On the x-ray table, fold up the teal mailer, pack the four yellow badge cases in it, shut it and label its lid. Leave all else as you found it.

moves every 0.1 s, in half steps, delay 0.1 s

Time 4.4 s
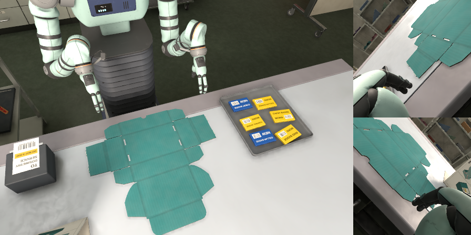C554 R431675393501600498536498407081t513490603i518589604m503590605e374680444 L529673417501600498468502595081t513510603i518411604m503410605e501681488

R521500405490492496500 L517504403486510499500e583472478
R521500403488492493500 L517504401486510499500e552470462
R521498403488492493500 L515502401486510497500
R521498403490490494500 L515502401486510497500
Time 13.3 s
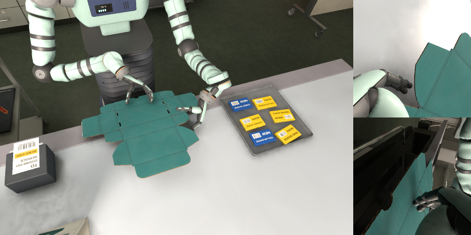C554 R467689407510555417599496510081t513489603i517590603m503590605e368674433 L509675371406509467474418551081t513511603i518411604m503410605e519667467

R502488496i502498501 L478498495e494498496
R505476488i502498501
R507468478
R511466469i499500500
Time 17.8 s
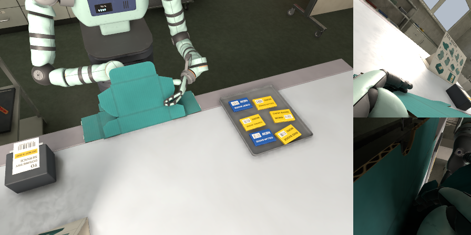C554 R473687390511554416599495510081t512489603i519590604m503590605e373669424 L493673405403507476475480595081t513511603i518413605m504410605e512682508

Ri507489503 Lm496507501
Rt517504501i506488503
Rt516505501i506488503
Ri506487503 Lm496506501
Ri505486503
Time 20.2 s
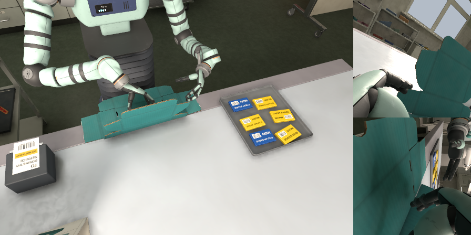C554 R471682388511577437598500518081t518492604i518586605m503590605e372660414 L511670408413524458458506591081t513511603i518412605m503410605e516681511

R483496481553486515500i500502499 L443516557464478460500e435498597
R485496481553486515500 L443516559466478460500e445486598
R485496481551486512500 L441516557466480462500e452478590
R487500483546488510500 L444526545469484469500e461478570
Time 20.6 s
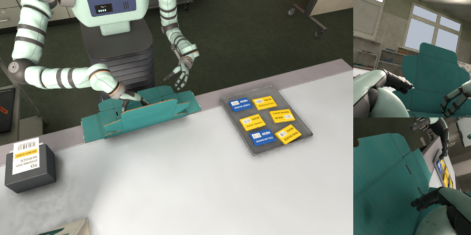C554 R467682385507596473596502528081t513490603i518586605m503590605e371646403 L499674420431534436451543576081t513511603i518412605m503410605e498682532

R490508490536490508500 L451540530477488475500e458484542
R494518496520494505500 L458556508489494485500e460494508
R498526500 L465562488496498494500e475504483
R500524502 L475544469e504514468
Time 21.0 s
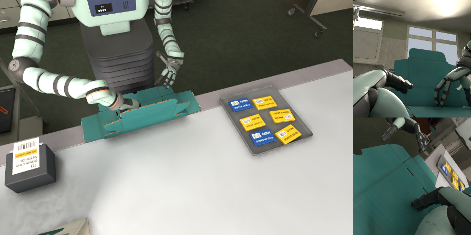C554 R465685383503600494594499534081t513489603i518586605m503590605e375642400 L489684424442534426452560565081t513511603i518412605m503410605e488678542

R500516504 L488520455e528518459
R500512502 L498508460e538514464
R500512502i500505498 L501502470e529510473
L501500482
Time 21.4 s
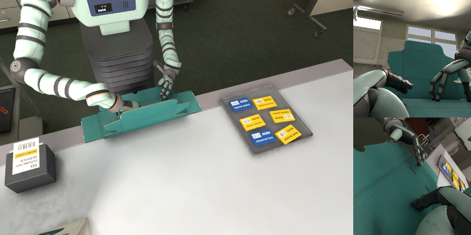C554 R465687383505600494594498534081t513489603i518586605m503590604e375644401 L486689416442534426453560565081t513512603i518412605m503410605e491681535

Ri500506498
Lt500497501
Rt502502501i501505498m503499502
Ri501501500 Lt500496501
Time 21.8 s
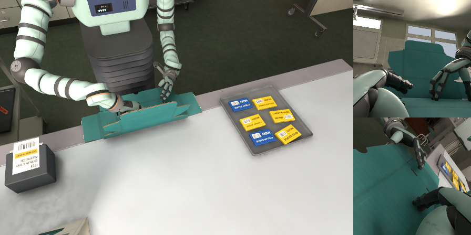C554 R465687383505600494594498534081t512488602i517591604m502590604e375644401 L487689415442535426453560565081t513512603i518412605m503410605e493682533

Ri500499501
Rm503499502
Rt502502500
Rm503499501
Rt502502500i500501500m503498501
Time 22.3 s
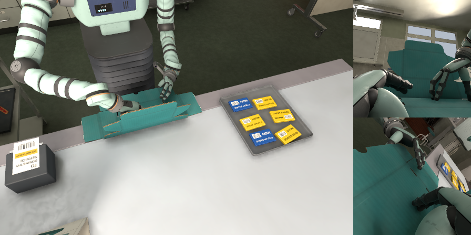C554 R465687383505600494594497534081t512489603i518588604m503590605e375644401 L486689415442535426453560565081t513510603i518412605m503410605e493682533

Rt502503500
Rt502504501m504498501 L500492500
Rt502505502 L498480502498502500500e528498503
Rt502506502m504497501 L498468502t500498500e548496504
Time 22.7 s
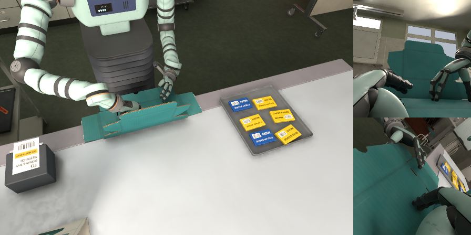C554 R465687383505600494594497533081t513489602i518589604m503591605e375644401 L486688415442534426453560565081t513510603i518412605m503410605e493682533

Rt502507502 L500454500500502500500e566494503
L502446496500502500500t501497500e590488494
Rt502506501 L503446488t501496501
Rt502504501m503495502 L507450480
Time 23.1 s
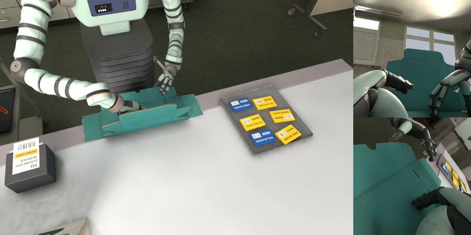C554 R465687383504600494594498534081t513491603i518589604m504592605e375644401 L486679414441534427454560565081t512509603i518412605m503410605e507680534

Rt502503500m502495502 L511456471t503496501
Rm501495502 L514464463
L514474457
Rm500494502 L514482453t504496501
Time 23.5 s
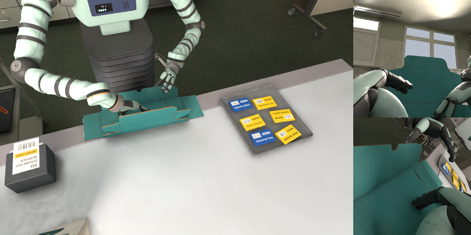C554 R465687383504600494594498534081t513492603i518589604m505591605e375643401 L489671407441534427454561565081t511509603i518412605m503410605e532673523

L514494451t504496501
L516504453
Rm500493501 L514512457
L510514466
